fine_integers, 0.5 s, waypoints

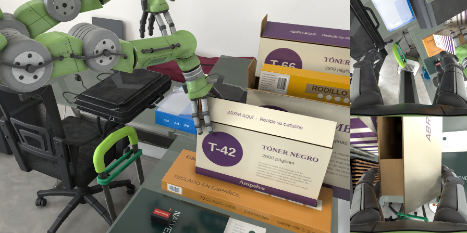R 722 -3 998, 34 -24 -91, -70 -71 -7, 126, tips 18 -74 147, 18 74 147, -18 74 147, -18 -74 147. L 635 263 1192, 7 -4 -100, 29 -96 6, 126, tips 18 74 147, 18 -74 147, -18 -74 147, -18 74 147. Camera 274 -805 1562, 31 79 -52, 93 -37 0
72205,-321,99828,27501,-11496,6285,12610,1842,-7390,14665,1842,7373,14670,-1842,7381,14666,-1842,-7373,14670,63518,26296,119206,30554,4487,947,12610,1842,7401,14657,1842,-7409,14653,-1842,-7409,14653,-1842,7409,14653

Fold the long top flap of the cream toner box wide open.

72144,-444,99872,27498,-11494,6280,10571,1842,-6046,14680,1842,5972,14693,-1842,5978,14690,-1842,-6011,14677,63518,26283,119211,30553,4486,944,12610,1842,7401,14657,1842,-7409,14653,-1842,-7409,14653,-1842,7409,14653
